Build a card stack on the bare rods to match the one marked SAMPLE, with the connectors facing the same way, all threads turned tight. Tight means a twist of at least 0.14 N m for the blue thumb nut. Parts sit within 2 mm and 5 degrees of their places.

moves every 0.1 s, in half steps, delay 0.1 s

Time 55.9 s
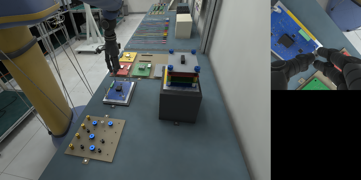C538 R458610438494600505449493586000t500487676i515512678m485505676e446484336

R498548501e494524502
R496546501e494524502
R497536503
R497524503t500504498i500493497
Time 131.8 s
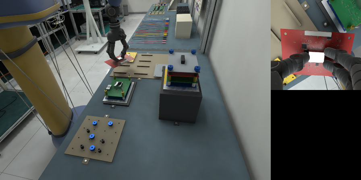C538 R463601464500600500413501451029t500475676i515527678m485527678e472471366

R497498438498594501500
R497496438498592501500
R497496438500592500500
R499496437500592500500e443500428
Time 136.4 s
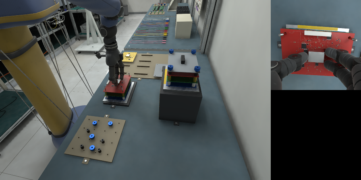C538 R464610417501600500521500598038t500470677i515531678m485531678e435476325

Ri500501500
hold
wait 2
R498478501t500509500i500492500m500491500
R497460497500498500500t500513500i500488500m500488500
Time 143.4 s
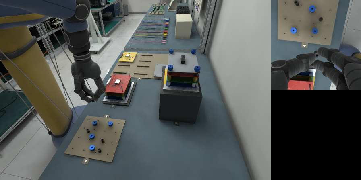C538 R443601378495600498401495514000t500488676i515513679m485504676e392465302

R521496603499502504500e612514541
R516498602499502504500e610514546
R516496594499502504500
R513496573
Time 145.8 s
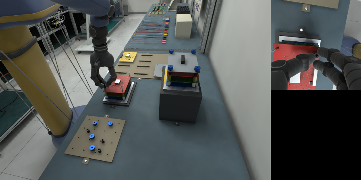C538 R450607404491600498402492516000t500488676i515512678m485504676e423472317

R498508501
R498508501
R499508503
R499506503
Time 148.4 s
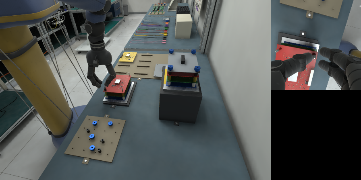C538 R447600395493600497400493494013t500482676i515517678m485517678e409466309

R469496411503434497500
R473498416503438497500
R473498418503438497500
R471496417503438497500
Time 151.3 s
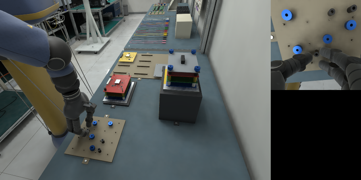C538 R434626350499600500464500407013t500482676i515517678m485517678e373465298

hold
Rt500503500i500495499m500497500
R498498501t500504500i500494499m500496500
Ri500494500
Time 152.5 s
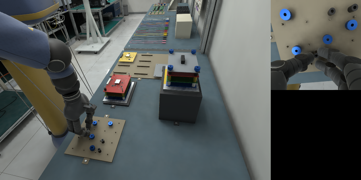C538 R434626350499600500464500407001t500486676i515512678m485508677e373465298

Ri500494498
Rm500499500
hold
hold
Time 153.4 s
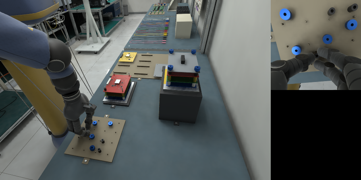C538 R433626350499600500464500407000t500487676i515512678m485506676e373465298

Rt500505498i500493497
Ri500492497m500499500
R499494503
R499480503
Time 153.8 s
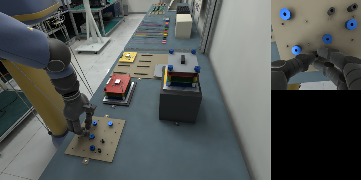C538 R434626350499600500464500407000t500487676i515512678m485505676e373465298

R499460503m500499499
R497438505t500506498
R502424512i500492497
R504424530
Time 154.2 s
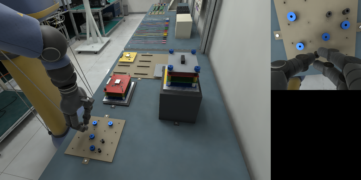C538 R434614351500600500464500407000t500488676i515512678m485504675e365461297

R508434552498500501500
R517448572496502501500
R522462587496502501500
R521476598
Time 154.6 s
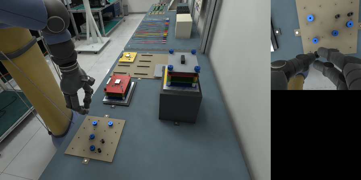C538 R437603365500600499463499407000t500488676i515512678m485504675e372462298

R521486603496502501500e603516519
R519492603496502499500e616514527
R520494607
R521492617496500499500
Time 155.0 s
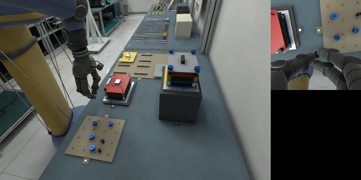C538 R441602386500600497462497408000t500488676i515512678m485504675e396467304

R524492614496502501500
R523498608496502501500
R520498607e625518573
R520498607498502501500e621514581
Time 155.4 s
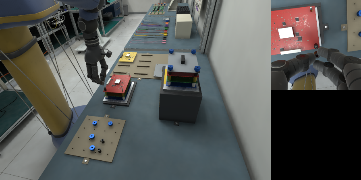C538 R447601410500600494461494408000t500488676i515512678m485504675e428471319

R520496607497502499500
R520496607496502499500
R519498599e599512596
R515498577e573492577
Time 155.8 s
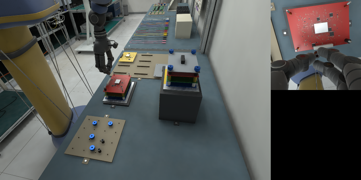C538 R451601433500600491459492409000t500488676i515512678m485504675e453475341

R508496552500500500500e551480559
R502496525e523482526
R498498507500500500500e504494505
hold
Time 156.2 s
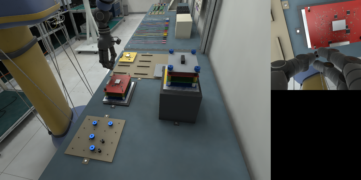C538 R453601439500600491459491409000t500488676i515512678m485504675e461472350

hold
hold
R499496504
R499496504
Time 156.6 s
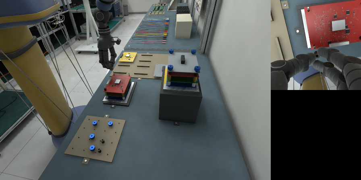C538 R453601439500600491459492409000t500488676i515512678m485504675e461472350

R499496504
Rt500504498i500491496
hold
hold
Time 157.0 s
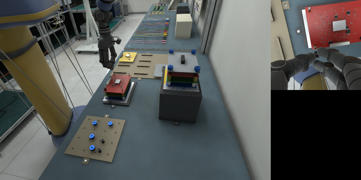C538 R453601440500600491459492409000t500488676i515512678m485504675e461472350

R499500503
R503502501
R506502500
R508502499
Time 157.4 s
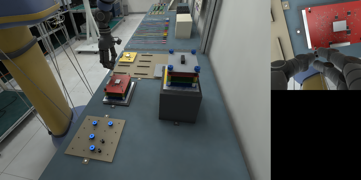C538 R454601440500600491459492409000t500487676i515511678m485504675e461472350

R506504500
R503506501
R501506502
R501506502
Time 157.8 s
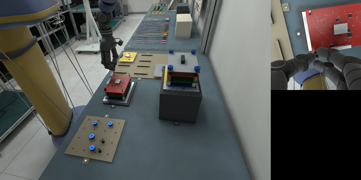C538 R455603439500600491459491409000t500487676i515511678m485504675e461473350

R499508503
R499508503
R499508503502500499500
R497508503
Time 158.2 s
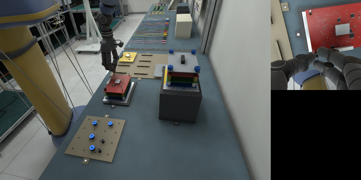C538 R456605439500600491459492409000t500487676i515511678m485504675e460474350

R496510501
R498510501
R499508503
R499506503
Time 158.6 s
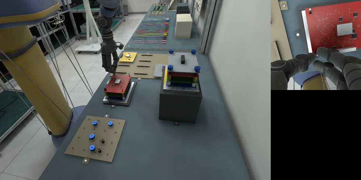C538 R455608439500600492459492409000t500488676i515511678m485504675e460476350

R497508503
R497508503
R499506503
hold
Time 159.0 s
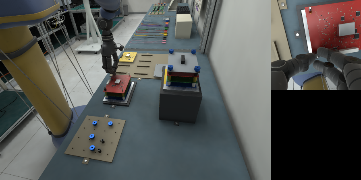C538 R455610439500600492459492409000t500488676i515511678m485504675e460477350

hold
hold
Rt500502499i500495498
Rt500499500i500499500
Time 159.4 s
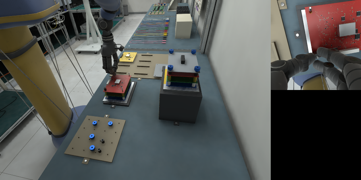C538 R455610439500600492459492409000t500488676i515512678m485504675e460478350

Rt500498500i500501500m500502500
Rt500497500i500503500m500503500
Rt500496500i500503499m500505500
Rt500498500
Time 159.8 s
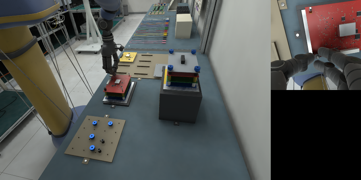C538 R456610439500600492459492409004t500484676i515515678m485507675e460478350

Ri500502500
Rt500499500m500505501
Rm500506502
Rm500506502
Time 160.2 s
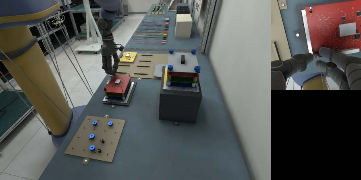C538 R455610439500600492459492409009t500483676i515516678m485512676e460478350

Rt500499501i500501500m500504502
Rm500503501
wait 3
R496498501
R496498499
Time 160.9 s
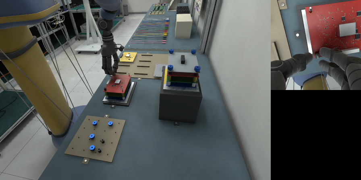C538 R455610439500600492459492409012t500482677i515517678m485517678e460478350

hold
hold
hold
R499480503
R497462497
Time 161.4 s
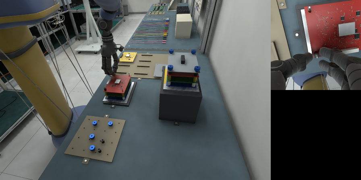C538 R455610439500600492459492409012t500482677i515517678m485517678e460477349

R497450472500504500500
R496450442500508500500e444460432
R494466418503512501500e417466411
R493484401503514501500e398472401
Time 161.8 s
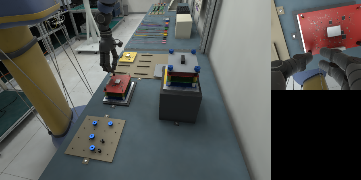C538 R455600430500600492456493411012t500482677i515517678m485517678e449469336

R493496393502514499500
R496496396502514499500
R496498396502514499500
R496496396502514499500
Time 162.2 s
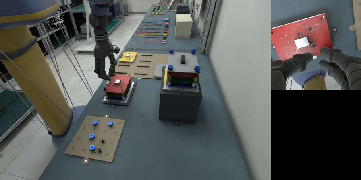C538 R454600407499600495446495416012t500482677i515517678m485517678e425466317

R495496394502516499500
R494496397502514499500e385484445
R493498395502514499500e392488457
R495498394501514497500e393490463
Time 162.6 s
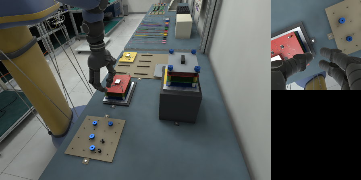C538 R454599383498600497437497422012t500482677i515517678m485517678e400463305

R495498394501514497500
R495498394502516499500
R495498392502516499500
R493502395499514498500
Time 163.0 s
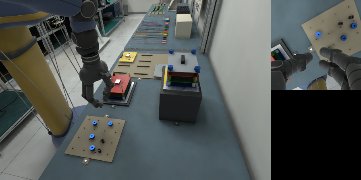C538 R453600359499600499429499430012t500482677i515517678m485517678e379462299

R495520407499512498500
R496540423501510497500
R498558448499508498500
R496568470
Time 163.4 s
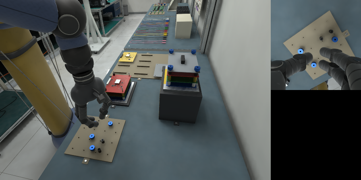C538 R453606340499600501423500436012t500482677i515517678m485517678e372463298

R499558490499502498500
R497542499
R494520502
hold
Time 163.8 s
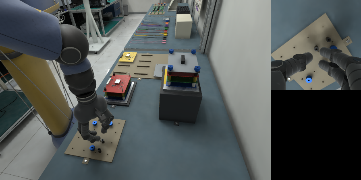C538 R453618337499600501422500437012t500482677i515517678m485517678e376464298

hold
hold
hold
hold
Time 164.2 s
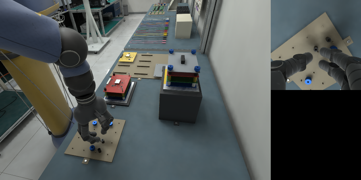C538 R452618337500600501422500437012t500482677i515517678m485517678e376464298

R498506501
R498514501
R500522500
R501524502
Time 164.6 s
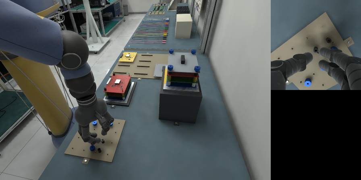C538 R453621337500600501422500437012t500482677i515517678m485517678e378465299

R498522501
R496516501
R497506503
hold
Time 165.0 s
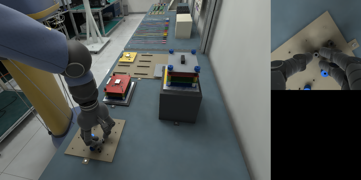C538 R453626337500600501422500437012t500482677i515517678m485517678e381466299

hold
Rt500505500i500495500m500495500
R498498501
Rt500505500
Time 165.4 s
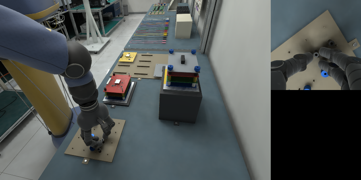C538 R453626337500600501422500437006t500485677i515514678m485514678e381466299

Rt500505500i500495500m500495500
Rt500500499i500501500m500495500
Rt500499499m500495500
Rt500504499i500497499m500500499
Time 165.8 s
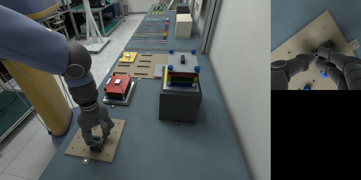C538 R453626337500600501422500437003t500486677i515514678m485509678e381466299

Rt500507498i500494498m500499498
R499496503t500510497i500492497m500497498
Ri500491497
Rt500507497
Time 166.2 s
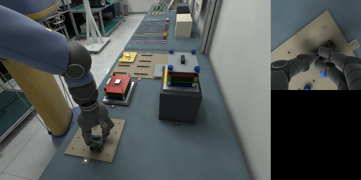C538 R453626337500600501422500437000t500490676i515514678m485506676e381466299

hold
Rt500506498
hold
hold
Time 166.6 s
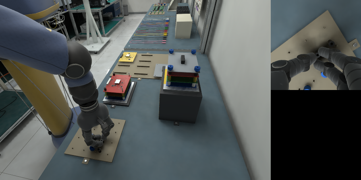C538 R453626337500600501422500437000t500490676i515514679m485505676e381466299

R498480501
R499460503
R499440504
R501426508
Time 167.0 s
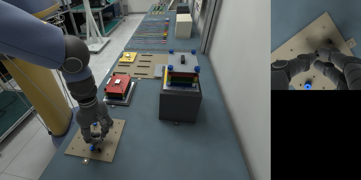C538 R453619337500600501422501437000t500490676i515514679m485505676e376464298

R505426528499500503500
R512430549497502503500
R518446570
R521462584497502503500
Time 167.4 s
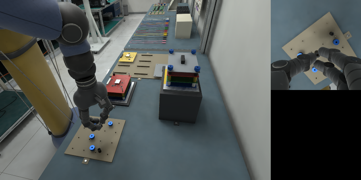C538 R455605346500600499421499438000t500490676i515514679m485505676e376463298

R524474593495502504500
R526482599e592504523
R525490601497502503500
R525494601496502501500t500505498i500489496
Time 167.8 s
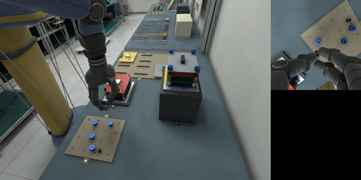C538 R461601367498600496421496439000t500490676i515514679m485505676e395464303

R524498606497502503500
R525498601497502503500
R524496599496502501500e606508554
R522496594496502501500e598508555
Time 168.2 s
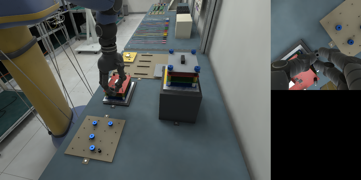C538 R466601389496600493420493441000t500490676i515514679m485505676e418467314

R518496576496502501500
R510498549
R503496522
R499496509
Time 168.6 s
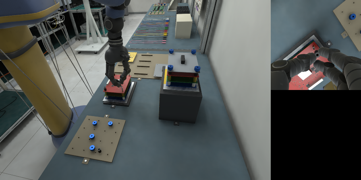C538 R469601401496600492419491442000t500490677i515514679m485505676e430468321

hold
hold
R499498503
R502500499
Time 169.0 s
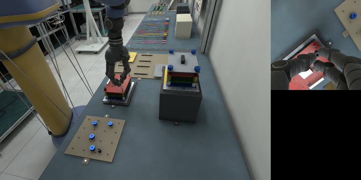C538 R469601401496600492419492442000t500490677i515514679m485505676e431468321

R503502497502500499500
R503502497
R503504497502500499500
R504506499502500499500
